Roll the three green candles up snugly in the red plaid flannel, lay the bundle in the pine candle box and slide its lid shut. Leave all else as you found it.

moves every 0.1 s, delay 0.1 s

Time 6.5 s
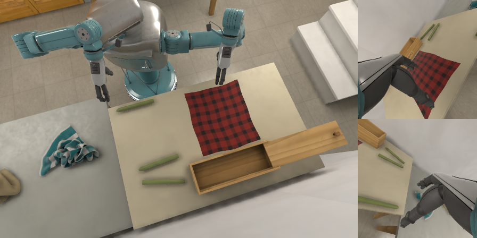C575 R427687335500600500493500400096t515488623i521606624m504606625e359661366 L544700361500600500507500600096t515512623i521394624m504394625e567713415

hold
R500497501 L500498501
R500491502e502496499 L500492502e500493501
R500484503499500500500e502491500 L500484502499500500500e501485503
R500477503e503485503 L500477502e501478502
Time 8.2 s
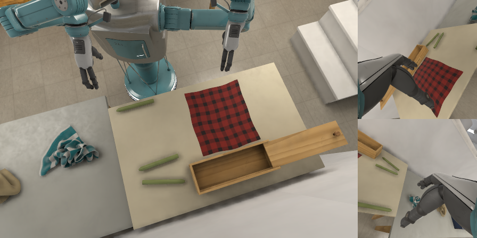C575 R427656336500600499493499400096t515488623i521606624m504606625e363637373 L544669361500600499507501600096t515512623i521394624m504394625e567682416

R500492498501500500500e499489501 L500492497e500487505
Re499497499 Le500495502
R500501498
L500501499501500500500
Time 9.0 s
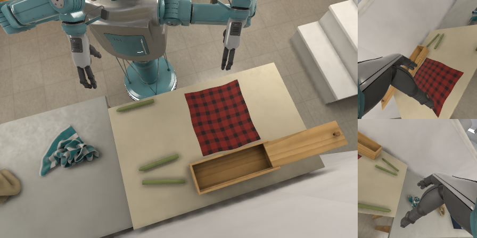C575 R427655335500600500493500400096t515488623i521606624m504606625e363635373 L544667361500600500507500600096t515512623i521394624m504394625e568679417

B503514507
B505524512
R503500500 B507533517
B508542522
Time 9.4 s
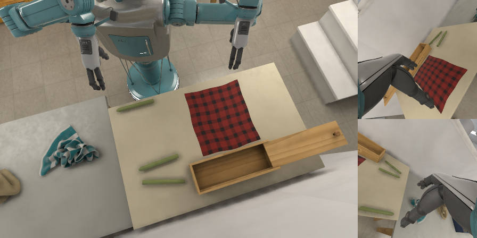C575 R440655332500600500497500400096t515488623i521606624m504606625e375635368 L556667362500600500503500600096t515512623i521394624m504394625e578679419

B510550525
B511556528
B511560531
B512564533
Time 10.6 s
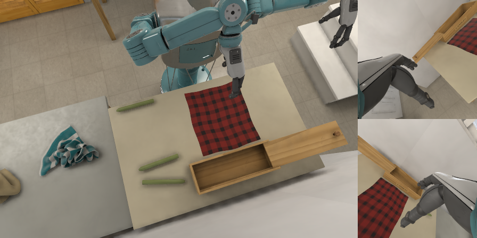C575 R553655328500600500525500403096t515488623i521606624m504606625e477635344 L656667389500600500476500597096t515512623i521394624m504394625e659679448

B506531516
B505521511
B503512506
hold
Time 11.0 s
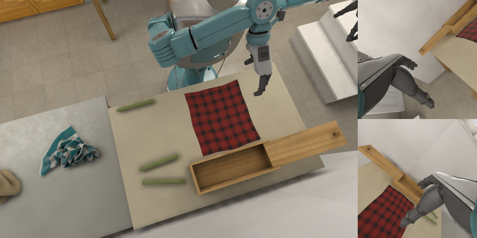C575 R565654329500600500527500404096t515488623i521606624m504606625e491635343 L666667393500600500473500596096t515512623i521394624m504394625e669679453

hold
hold
hold
hold
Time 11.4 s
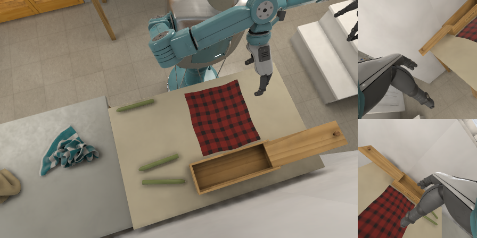C575 R564654329500600500527500404096t515488623i521606624m504606625e491635343 L666667393500600500473500596096t515512623i521394624m504394625e669679453

hold
hold
hold
R501501500501500499500
R502503501503500497500
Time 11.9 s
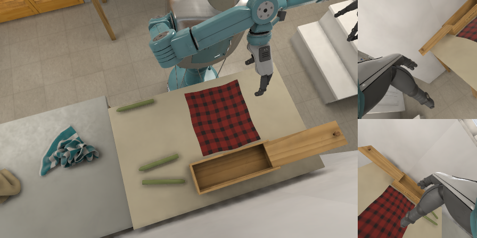C575 R565655329500600501527500404096t515488623i521606624m504606625e491635343 L666667393500600500473500596096t515512623i521394624m504394625e669679453

R505505502506500494500
R508507504510500491500e495505495
R511509506515501488500e492508493
R512509509520502484500e489510491
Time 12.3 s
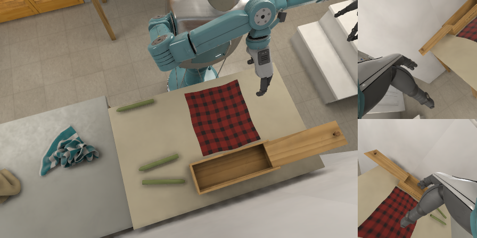C575 R568657331512598514528510404096t515488623i521606624m504606625e489638341 L666667393500600500473500596096t515512623i521394624m504394625e669679453

R514508511524503481500e485516488
R515505513529505479500e485518487
R516500514535507477500e483520487
R515493513540510475500e480522487
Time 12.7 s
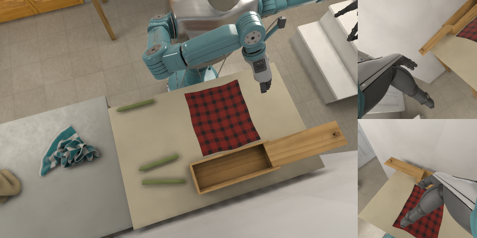C575 R576658339545572553529545415096t515488623i521606624m504606625e483645336 L666667393500600500473500596096t515512623i521394624m504394625e669679454

R512485509545513474500e478528486
R508476502551515474500e477530487
R504468492557517475500e474533489
R497462479563519476500e471533492
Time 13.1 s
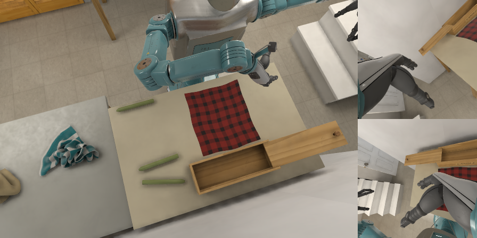C575 R581645339574501568537583458096t515488623i521606624m504606625e474656331 L666667393500600500473500596096t515512623i521394624m504394625e669679453

R489461462568521477500e470534494
R480465444572521478500e468537497
R470474427576521478500e468537500
R459488412579521478500e466536504
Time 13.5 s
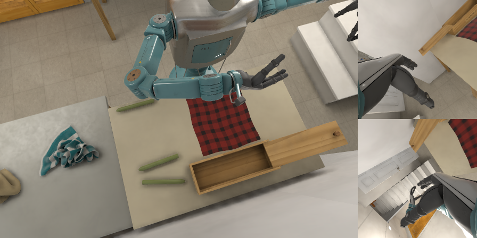C575 R574630317577438516558578522096t515488623i521606624m504606625e461670329 L666667393500600500473500596096t515512623i521394624m504394625e669679453

R449507403581520477500e467535507
R440531398582520476500
R432554401581521475500
R426572413579522474500
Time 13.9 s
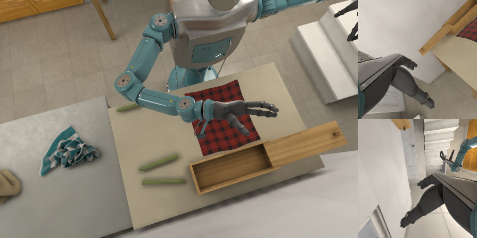C575 R549641273547455424585501552096t515488623i521606624m504606625e448684333 L666667393500600500473500596096t515512623i521394624m504394625e669679453

R425580428574523473500
R428578446566525474500
R434567462557527477500
R441553475548527479500
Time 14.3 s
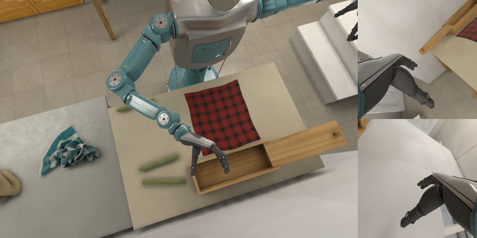C575 R518675248512532406582443491096t515488623i521606624m504606625e438690339 L666667393500600500473500596096t515512623i521394624m504394625e669679453

R448542486541527482500
R453535494537526484500
R459529502533524486500
R464527509531523487500
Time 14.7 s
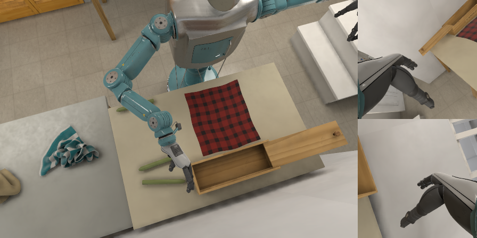C575 R497692246496576435554447435096t515488623i521606624m504606625e436689341 L666667393500600500473500596096t515512623i521394624m504394625e669679453

R469525514529521489500
R473522518526519491500
R477519520524517492500
R481515520521516493500
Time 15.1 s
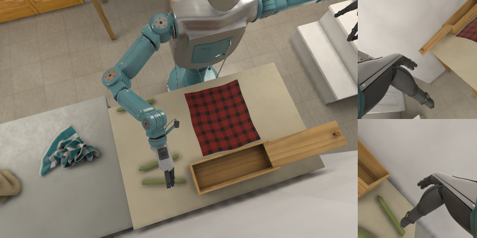C575 R486702254496595470525472407096t515488623i521606624m504606625e434688341 L666667393500600500473500596096t515512623i521394624m504394625e669679453

R485512520519513495500
R488510518516511496500
R491507516513509497500
R493505512510507498500
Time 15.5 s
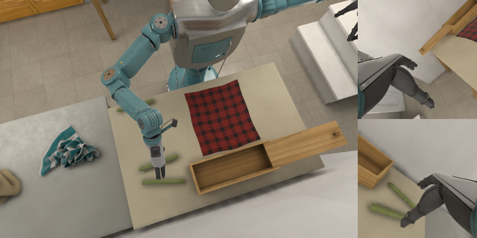C575 R480707264499600495507495400096t515488623i521606624m504606625e434687342 L666667393500600500473500596096t515512623i521394624m504394625e669679453

R495503509507505499500
R497502505
R499501502502501500500
R500500500501500500500
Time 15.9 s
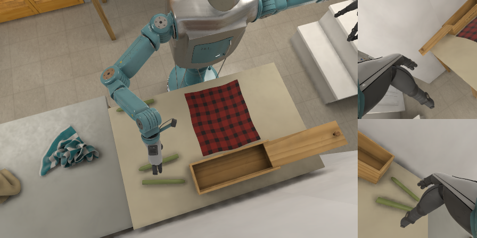C575 R479708266500600500503500400096t515488623i521606624m504606625e434687342 L666667393500600500473500596096t515512623i521394624m504394625e669679453

hold
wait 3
L501501500
L502502499500499501500
L503504498500498502500
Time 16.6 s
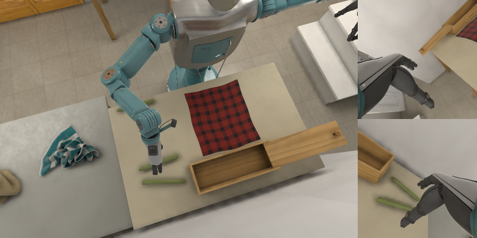C575 R479708265500600500503500400096t515488623i521606624m504606625e434686341 L666667393500600500473500596096t515512623i521394624m504394625e669679454

L504506497500497502500
L505508496499497503500
L505509495499496504500
Re500500500 L506511494499496504500e501509498
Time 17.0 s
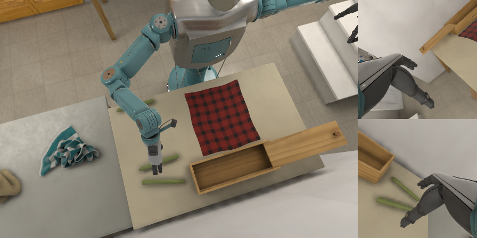C575 R479708265500600500503500400096t515488623i521606624m504606625e434686341 L668670391496600499469499595096t515512623i521394624m504394625e669681454

L506513492499496505500e500511497
L507514490499495505500e500512498
L507517488500495506500e500512496
L506519486500495506500e501514494
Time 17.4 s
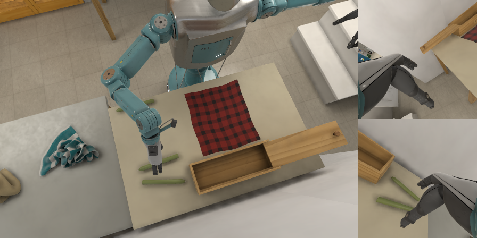C575 R479708266500600500503500400096t515488623i521606624m504606625e434686341 L670676387488599498462497592096t515512623i521394624m504394625e669686453

Re498497501 L505520484499496507500e500515494
L503522482499496507500e500515493
L501522480499496506500e500515490
L499524477500497506500e500517488
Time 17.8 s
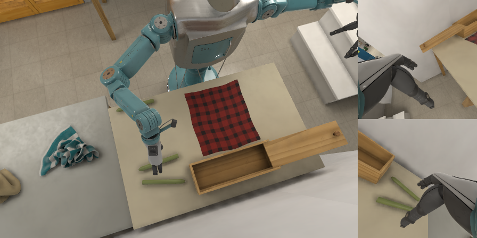C575 R479707266500600500503500400096t515488623i521606624m504606625e434685342 L671684381479598496457494590096t515512623i521394624m504394625e669692450

L496523472500498506500e501515484
L493523470500499506500e500515482
L490523468500499505500e500514480
L487521467500500505500e499513478
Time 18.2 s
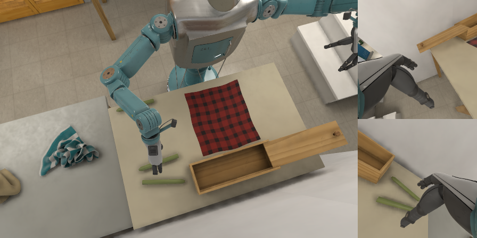C575 R479707265500600500503500400096t515488623i521606624m504606625e434685342 L669694368471595496456490589096t515512623i521394624m504394625e669697443

L483521465500501504500e499512476
L480518463500502502500e499508475
L477517463500502501500e499506474
L475515464500503500500e498503473
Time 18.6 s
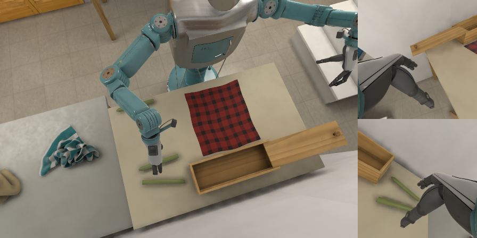C575 R479708265500600500503500400096t515488623i521606624m504606625e434686342 L662701355467594498458488590096t515512623i521394624m504394625e669700432

L473513465500504499500e498500474
L472510466500504498500e497497473
L471509468500504497500e497495474
L471508470499504496500e497492475
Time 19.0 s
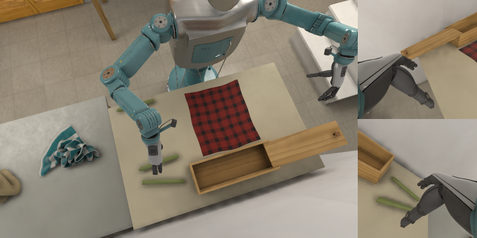C575 R479708265500600500503500400096t515488623i521606624m504606625e434685342 L649707339469595500463488592096t515512623i521394624m504394625e668699420

L473507473499504495500e497490477
L474506475499504494500e496488477
L476504477499504493500e496487479
L478504480499503493500e495486480
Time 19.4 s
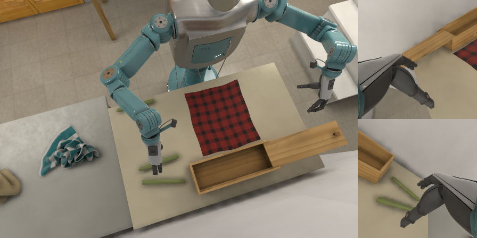C575 R479708265500600500503500400096t515488623i521606624m504606625e434686342 L640709329477597501467491594096t515512623i521394624m504394625e666695410

L481503483499503493500e496485483
L483503485499503493500e496485485
L486502487499503493500e496486487
L488501489499502493500e496486489
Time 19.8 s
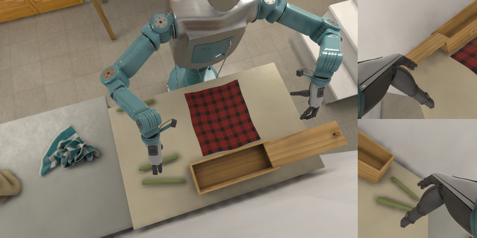C575 R479708265500600500503500400096t515488623i521606624m504606625e434686342 L633711322487599501470495595096t515512623i521394624m504394625e665689404

L491501491499501494500e496487490
L493502492499501494500e497489492
L495501493499501495500e497491493
L495500495499501496500e497492494
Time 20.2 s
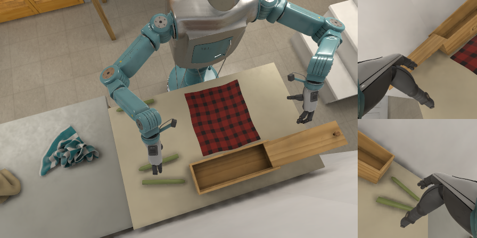C575 R479708265500600500503500400096t515488623i521606624m504606625e434686342 L629712318496600501472498596096t515512623i521394624m504394625e663684400

L497500497500501497500e498494496
L498501498500501498500e499496498
hold
hold
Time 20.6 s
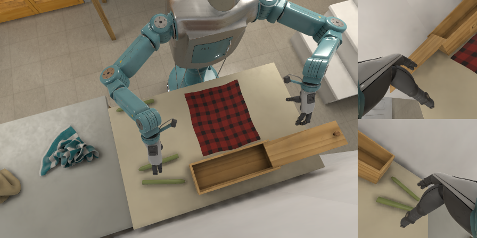C575 R479708265500600500503500400096t515488623i521606624m504606625e434686342 L628712317500600500473500596096t515512623i521394624m504394625e662682399

hold
R500501499t500505501i500495501m500495500 Lt500496501i500505501m500505500
R500503497t500510501i500490501m500489500 Lt500490501i500510501m500511500
R500505494t500511501i500488501m500488500 Lt500490501i500512501m500512500
R500507492t500513500i500488500m500488500 Lt500487500i500512500m500512500
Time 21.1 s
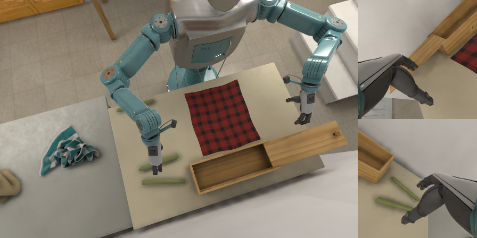C575 R479709264500600500503500400084t515497624i521596626m504597625e434686341 L628712317500600500473500596084t515503624i521404626m504403625e662682399

R501509490t500512500i500489500m500488500 Lt500488500i500511500m500512500
R501511487t500512500i500489500m500488500 Lt500488500i500511500m500512500
R500513484t500513500i500489500m500488500 Lt500497500i500501500m500503500
R500514483t500512500i500488500m500488500 Lt500492500i500504500m500502500
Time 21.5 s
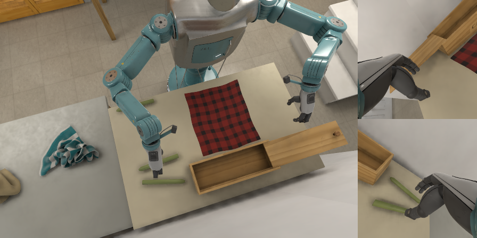C575 R479714258500600501503501400051t515514624i521580626m504580625e437687339 L628712317500600500473500596060t515491624i521415626m504416625e662682399

R501515481t500510500i500489500m500489500 Lt500499500i500502500m500502500
R501517480t500503500i500495500m500495500 Lt500496500i500504500m500505500
R501518479t500502500i500497500m500496500 Lt500497500i500504500m500505500
R501517479t500503500 Lt500489499i500507499m500503499
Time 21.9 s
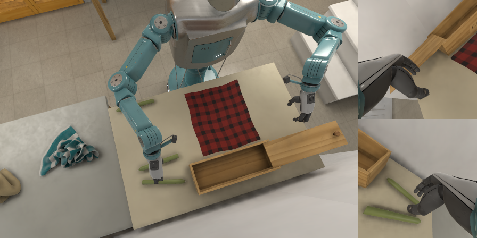C575 R480720251500600501503501400038t515520624i521572626m504573625e443689336 L628712317500600500473500596053t515487624i521419626m504420625e662682399

R501515480t500504499i500495499 Lt500499500i500502500m500502500
R500515481499500500500t500501500i500499500 Lt500495500i500504500m500503500
R500513483t500501500 Lt500503500i500498500m500500501
R500512486 Lt500502500
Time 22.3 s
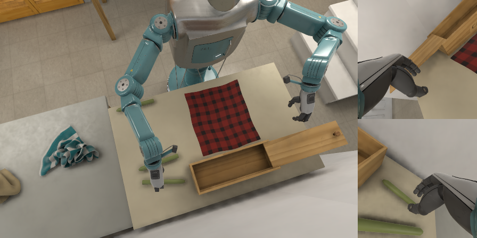C575 R480726243500600500503500400033t515522624i521570625m504571625e450691333 L628712317500600500473500596044t515482624i521424625m504422625e662682399

R501509489 Lm500499500
R501507491
R500505493 Lt500501500
R500503495
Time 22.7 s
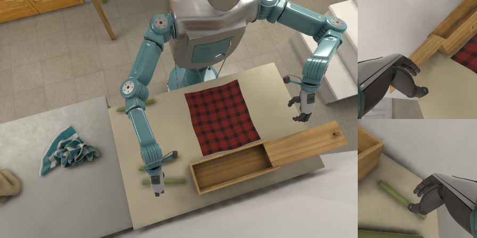C575 R480730239500600500504500400033t515523624i521570626m504571625e454691331 L628712317500600500473500596048t515485624i521421625m504421625e662682399

R500502497
hold
hold
hold
R501506501
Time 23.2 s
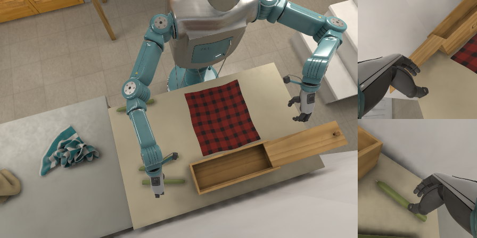C575 R480730238500600500503500400033t515523624i521570626m504571625e455691331 L628712317500600500473500596048t515485624i521421625m504421625e662682399

R502513501
R503522500
R503527500
R502525500
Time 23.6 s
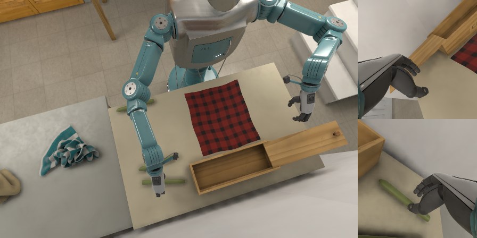C575 R481736239500600500503500400033t515523624i521570626m504571625e456695331 L628712317500600500473500596048t515485624i521421625m504421625e663682399

R501518500
R501511500
R500506500
hold
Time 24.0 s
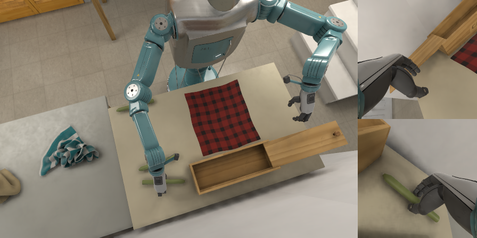C575 R482742238500600499503499400033t515523624i521570625m504571625e456697331 L628711317500600500473500596048t515485624i521421625m504421625e662682399

R500507500
L500500499
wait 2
R499503501t500504500i500495500m500495500
R499500501
Rt500504500i500494500m500495500
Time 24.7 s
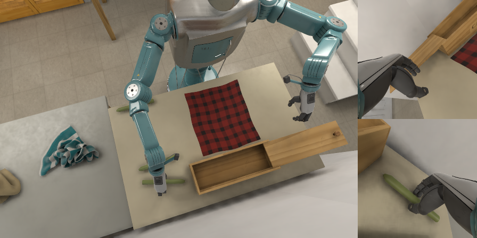C575 R482742238500600500503500400026t515526624i521567626m504567625e456697331 L628712317500600500473500596048t515485624i521421625m504421625e663682399

Rt500504500i500494500m500495500
R500500500t500504500i500494500m500495500
Rt500504500i500494500m500495500
Rt500504500i500493500m500495500
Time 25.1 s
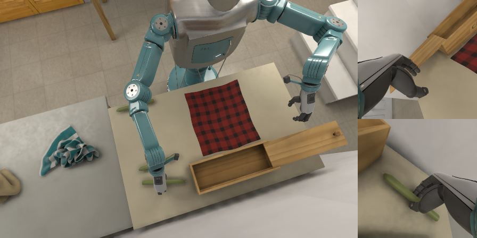C575 R482742239500600500503500400018t515529624i521562626m504562626e456697331 L628711317500600500473500596048t515485624i521421625m504421625e662682399

Rt500503499i500497499m500499499
Rt501510497i500493497m500497498
Rt502518494i499489495m500495497
Rt502520493i499488495
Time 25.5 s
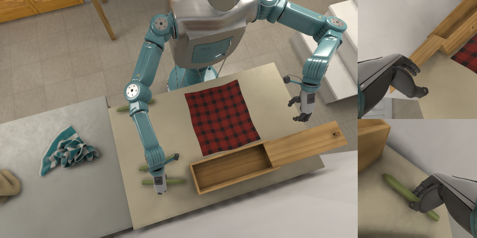C575 R482742239500600500503500400015t515530624i521560625m504561625e456697331 L628712317500600500473500596048t515485624i521421625m504421625e662682399

Rt502519494i499487496m500494498
Ri500487495
R500496500
R500490501
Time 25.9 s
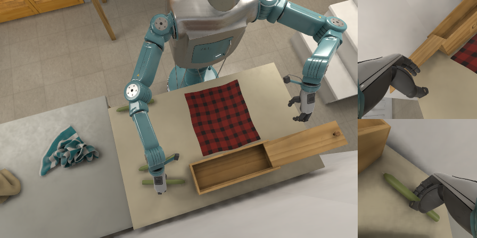C575 R482741239500600500503500400015t515530624i521560625m504561625e456697331 L628712317500600500473500596048t515485624i521421625m504421625e662682399

R500484508e488492503
R501481520
R501483536
R501490552
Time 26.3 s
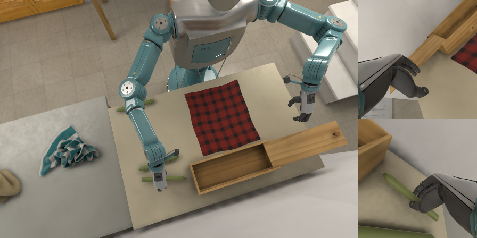C575 R482734249500600499503499400015t515530624i521560625m504561625e447695335 L628712317500600500473500596048t515485624i521421625m504421625e662682399

R502495562
R502497567
R507498565
R516499561501498499500e477495520
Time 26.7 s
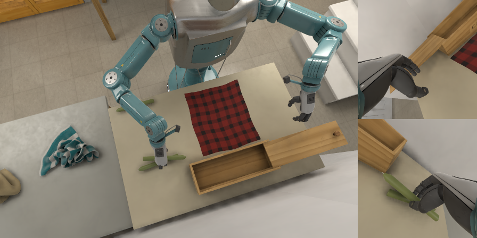C575 R483733272500600499503499400015t515530624i521560625m504561625e429695347 L628712317500600500473500596048t515485624i521421625m504421625e662682399

R530500553501497500500e492497507
R545500544502496500500e509503492
R557500537502494500500e524509480
R563500533501494500500e533512474
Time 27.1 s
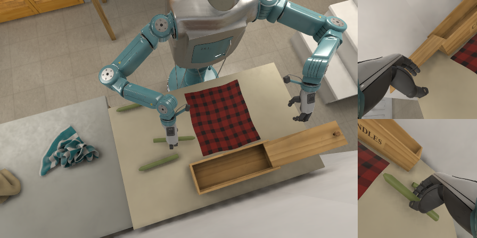C575 R500733291500600499509499400015t515530624i521560625m504561625e431696346 L628711317500600500473500596048t515485624i521421625m504421625e662682399

R565500532500494500500e542512472
R565500532500494500500e548511472
R565499533501493500500e553509474
R564500533501493500500e557509478
